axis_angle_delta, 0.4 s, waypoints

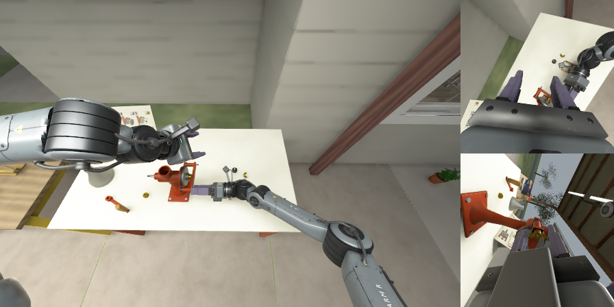R 405 209 190, -22 98 1, -49 -11 86, 44. L 480 182 428, 61 -22 -76, -74 -50 -45, 57. Base. Camera 227 15 829, 52 12 -85, 22 -98 0

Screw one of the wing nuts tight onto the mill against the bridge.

right position: 0.0 0.0 0.0; rotation: 0.22 -0.98 -0.01 47.8
base: 0.0 0.0 0.0
